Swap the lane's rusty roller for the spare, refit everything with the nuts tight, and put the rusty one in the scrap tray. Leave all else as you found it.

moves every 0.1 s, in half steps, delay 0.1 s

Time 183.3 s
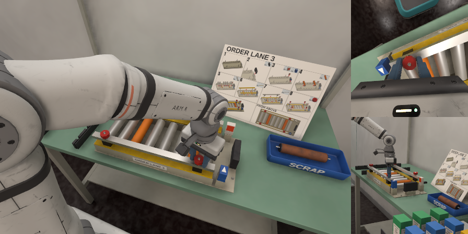C545 R516626333500600500420500561038e453523281

R500498500500492500500
R500498500500454500500
R500500500500412500500
R500500500500390500500
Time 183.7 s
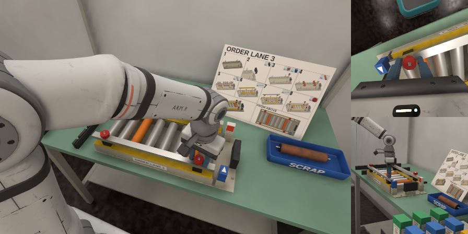C545 R516626333500600500413500550038e453523281

R500500500500386500500
R500500500500386500500
R500500500500386500500
R500500500500386500500
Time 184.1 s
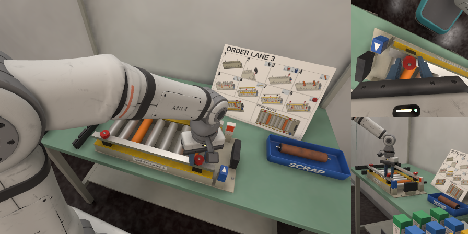C545 R516626333500600500404500471038e453523281

R500500500500388500500
R500500500500388500500
R500500500500386500500
R500500500500386500500
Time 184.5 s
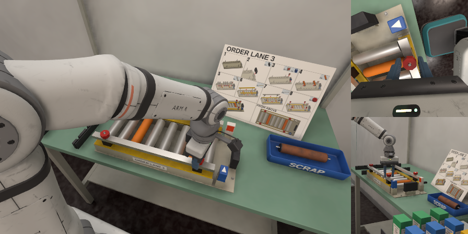C545 R516626333500600500467500406038e453523281

R500498500498386499500
R500498500498386499500
R500500500500386500500
R500500500499386502500
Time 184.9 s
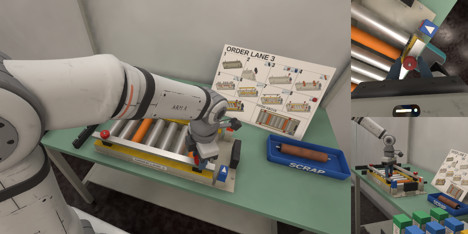C545 R516626333500600500548500412038e453523281

R500500500499386502500
R500500500500386500500
R501500498500388500500
R500500500500388500500
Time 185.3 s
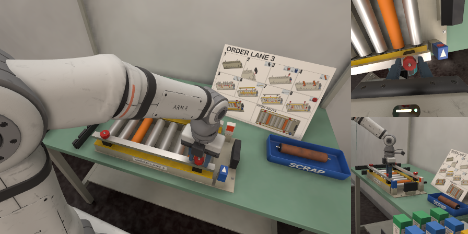C545 R516626333500600500594500467038e453523281

R500500500500386500500
R498500499500386500500
R498498499500386500500
R500500500500386500500
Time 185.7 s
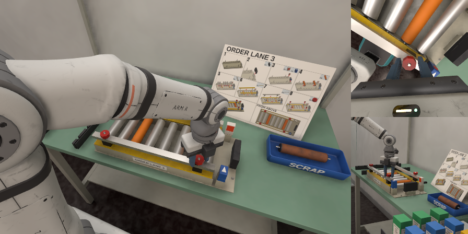C545 R516626333500600500588500547038e453523281

R502500501500386500500
R500500500500386500500
R500498500500394500500
R500500500500426500500
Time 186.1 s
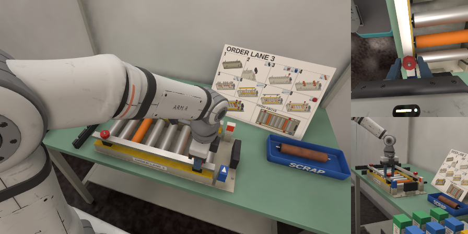C545 R516626333500600500514500599038e453523281

R500500500500460500461
R500500500500484500500
hold
hold
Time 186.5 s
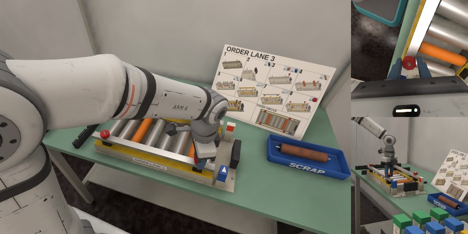C545 R516626333500600500487500599030e453523281

hold
hold
hold
R500500500500546500500
R500500500500592500500
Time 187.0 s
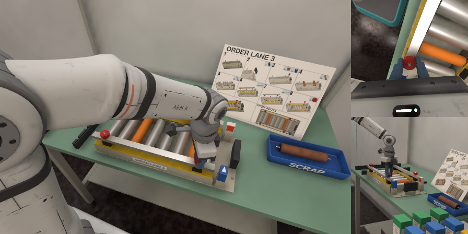C545 R516626333500600500499500600028e453523281

R500500500501612498500
R500500500501614498500
R500500500500614500500
R500500500500614500500
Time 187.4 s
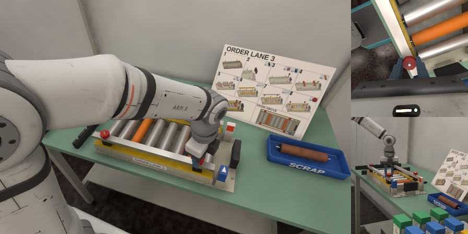C545 R516626333500600500573500568028e453523281

R500500500501614498500
R500500500501614498500
R500500500500614500500
R500500500500614500500
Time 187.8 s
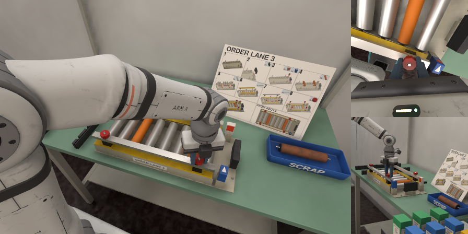C545 R516626333500600500600500502028e453523281

R500500500500614500500
R500500500500614500500
R500500500500614500500
R500500500500614500500
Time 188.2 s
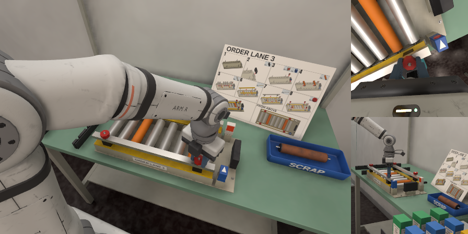C545 R516626333500600500561500421028e453523281

R500500500500614500500
R500500500500614500500
R500500500500614500500
R500500500500614500500
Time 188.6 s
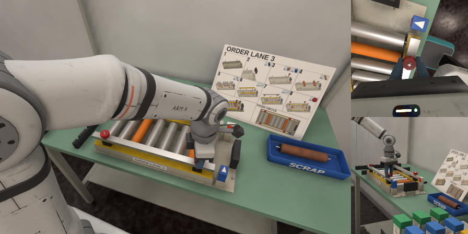C545 R516626333500600500482500402028e453523281

R500500500500614500500
R500500500500614500500
R500500500500614500500
R500500500500614500500
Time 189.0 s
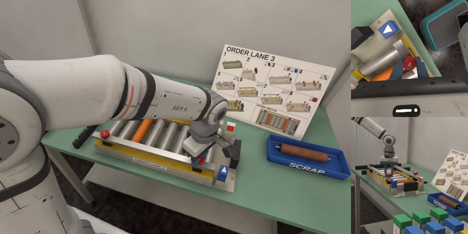C545 R516626333500600500421500439028e453523281

R500500500500614500500
R500500500500614500500
R500500500500614500500
R500500500500608500500
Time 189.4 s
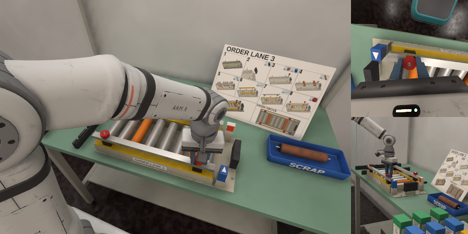C545 R516627333500600500402500518028e453523281

R500500500500574500500
R500500500500538500510
R500500500500514500500
hold
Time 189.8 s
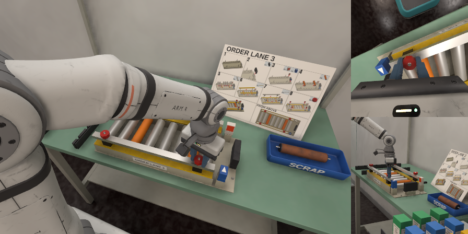C545 R516627333500600500420500560028e453523281

hold
R500500500500500500500
hold
R500500500500494500500
R500498500500454500500
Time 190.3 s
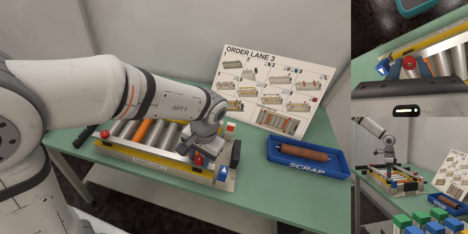C545 R516627333500600500420500561038e453523281

R500498500500412500500
R500500500500390500500
R500500500500386500500
R500500500500386500500
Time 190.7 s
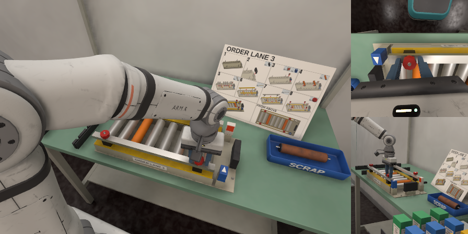C545 R516627333500600500400500501038e453523281

R500500500500386500500
R500500500499386502500
R500500500499388502500
R500500500500388500500
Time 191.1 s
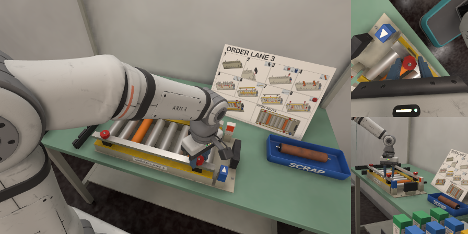C545 R516627333500600500425500434038e453523281

R498500499500386500500
R500498500500386500500
R500500500500386500500
R501500498500386500500
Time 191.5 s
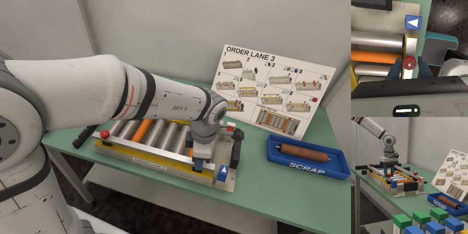C545 R516627333500600500498500400038e453523281

R500500500500386500500
R500498500500386500500
R500500500500386500500
R500500500500388500500
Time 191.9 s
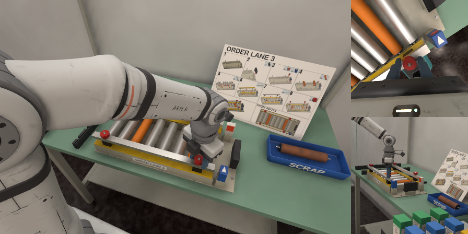C545 R516627333500600500573500431038e453523281

R500500500498388499500
R500500500498386499500
R500500500500386500500
R500500500500386500500
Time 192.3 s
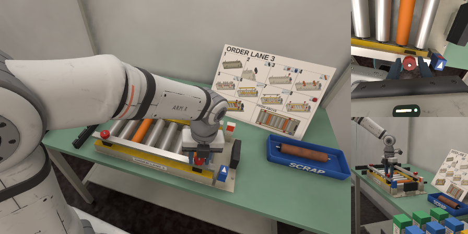C545 R516627333500600500598500518038e453523281

R500498500500386500500
R500498500500386500500
R500500500500386500500
R500500500500386500500
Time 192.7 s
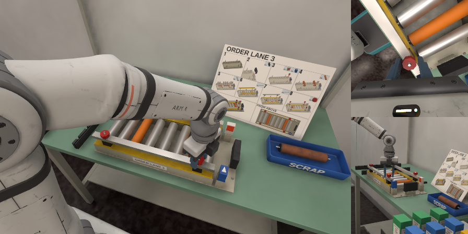C545 R516626333500600500553500585038e453523281

R500500500500394500500
R500500500500426500500
R500500500500460500461
R500500500500484500500
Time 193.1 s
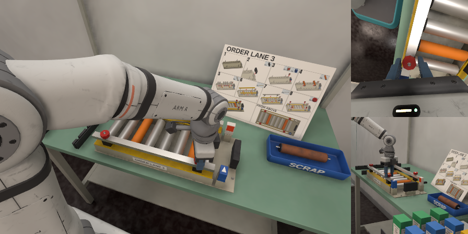C545 R516627333500600500491500600038e453523281

hold
R500500500500500500500
hold
hold
hold
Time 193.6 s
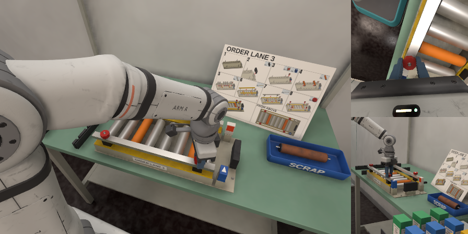C545 R516627333500600500487500599028e453523281

hold
R500500500500546500500
R500500500500592500500
R500500500500612500500
R500500500500614500500
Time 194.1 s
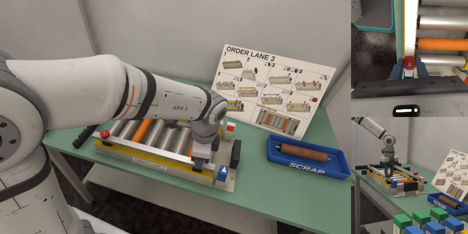C545 R516627333500600500529500596028e453523281

R500500500500614500500
R500500500500614500500
R500500500500614500500
R500500500500614500500
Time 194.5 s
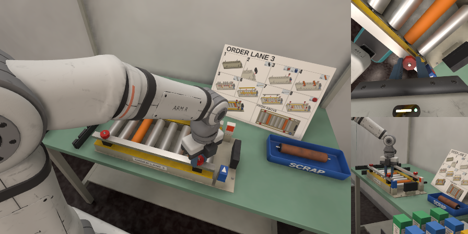C545 R516627333500600500590500543028e453523281

R500500500500614500500
R500500500500614500500
R500500500500614500500
R500500500500614500500
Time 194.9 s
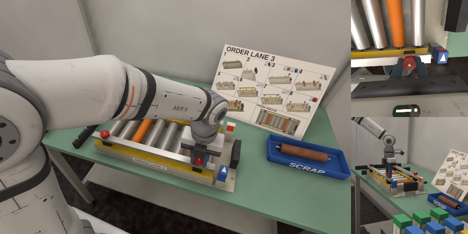C545 R516627333500600500588500452028e453523281

R500500500500614500500
R500500500500614500500
R500500500500614500500
R500500500500614500500
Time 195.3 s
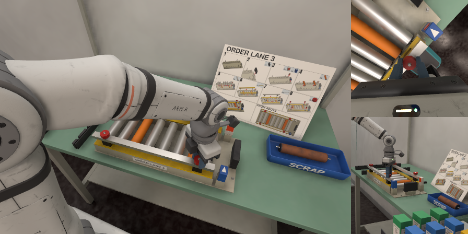C545 R516627333500600500523500403028e453523281

R500500500500614500500
R500500500500614500500
R500500500500614500500
R500500500500614500500
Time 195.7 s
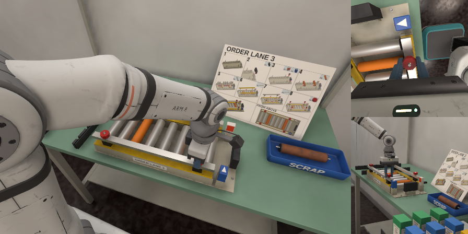C545 R516627333500600500453500412028e453523281

R500500500500614500500
R500500500500614500500
R500500500500614500500
R500500500500614500500
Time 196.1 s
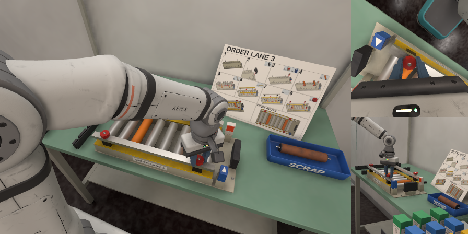C545 R516627333500600500401500486028e453523281

R500500500500614500500
R500500500500608500500
R500500500500576500500
R500500500500538500510
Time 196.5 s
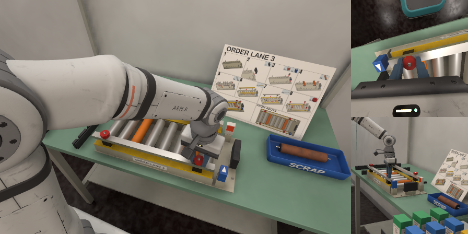C545 R516627333500600500415500552028e453523281

R500500500500514500500
hold
hold
R500500500500492500500
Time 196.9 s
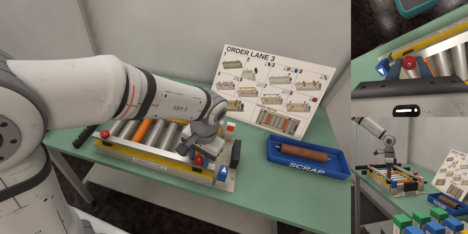C545 R516627333500600500421500561038e453523281

R500500500500454500500
R500500500500412500500
R500498500500390500500
R500498500500386500500
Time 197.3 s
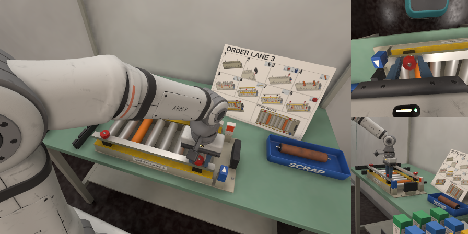C545 R516627333500600500401500512038e453523281

R500500500500386500500
R500500500500386500500
R500500500500386500500
R500500500500388500500
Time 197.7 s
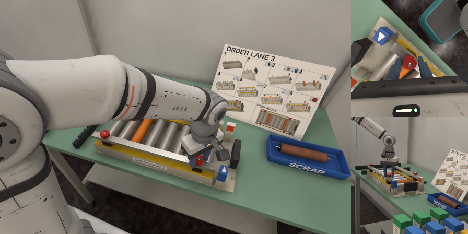C545 R516627333500600500418500442038e453523281

R500500500500388500500
R500500500500386500500
R500500500500386500500
R500500500500386500500
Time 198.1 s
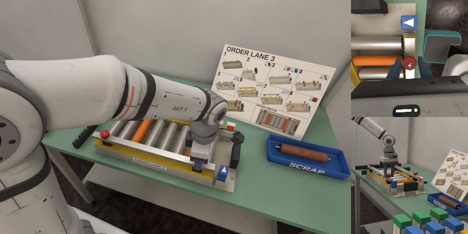C545 R516627333500600501498501400038e453523281

R500498500498386499500
R501498498498386499500
R500500500499386502500
R500500500499386502500
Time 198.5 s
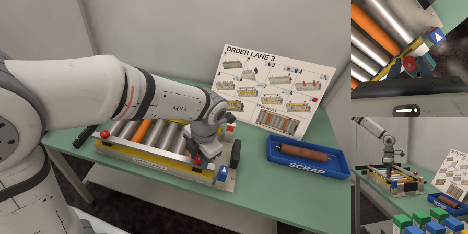C545 R516627333500600500573500431038e453523281

R500500500500388500500
R498500499500388500500
R500500500500386500500
R500500500500386500500
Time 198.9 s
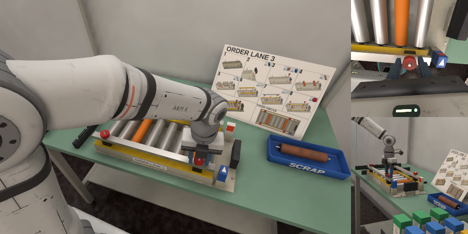C545 R516627333500600500600500497038e453523281

R500500500500386500500
R500500500500386500500
R500500500500386500500
R500500500500386500500
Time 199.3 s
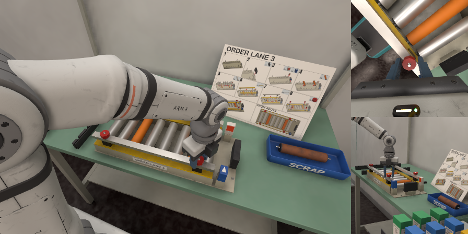C545 R516627333500600500561500579038e453523281

R500498500500386500500
R500498500500394500500
R500500500500426500500
R500500500500460500461
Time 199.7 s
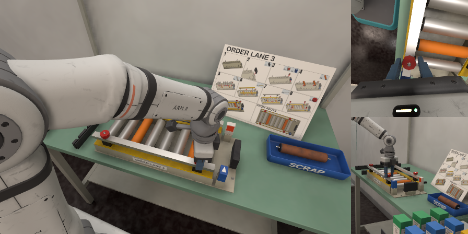C545 R516627333500600500498500600038e453523281

R500500500500484500500
hold
hold
R500500500
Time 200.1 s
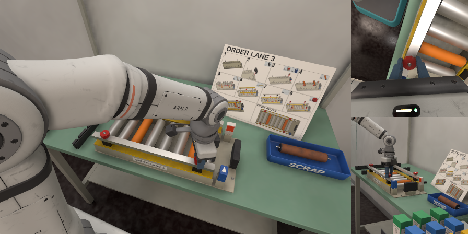C545 R516627333500600500487500599029e453523281

hold
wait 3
R500500500500544500500
R500500500500588500500
R500500500501606498500
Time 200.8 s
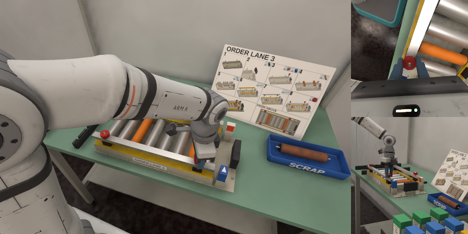C545 R516627333500600500499500600028e453523281

R500500500501608498500
R500500500500608500500
R500500500501608498500
R500500500501608498500
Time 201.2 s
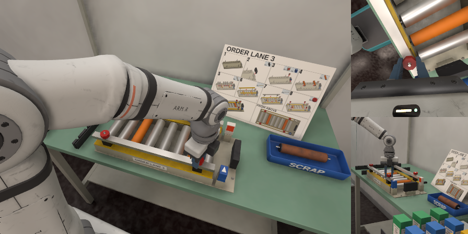C545 R516627333500600500576500564028e453523281

R500500500501610498500
R500500500500610500500
R500500500498608499500
R500500500498608499500
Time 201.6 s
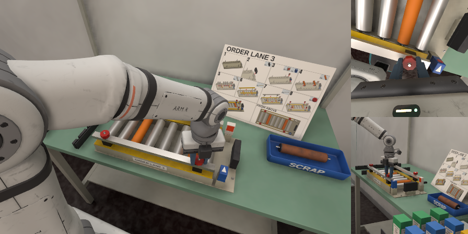C545 R516627333500600500599500490028e453523281

R500500500498608499500
R500500500498608499500
R500500500498608499500
R500500500498610499500
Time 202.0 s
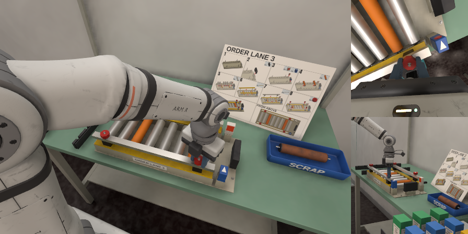C545 R516627333500600501563501422028e453523281

R500500500498610499500
R500500500498608499500
R500500500500608500500
R500500500500608500500
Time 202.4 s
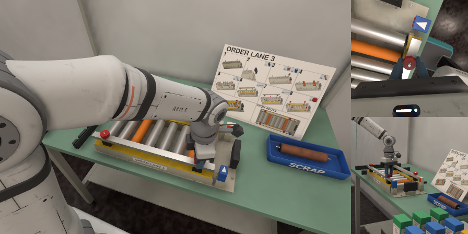C545 R516627333500600501488501401028e453523281

R500500500500608500500
R500500500500608500500
R500500500500610500500
R500500500500610500500
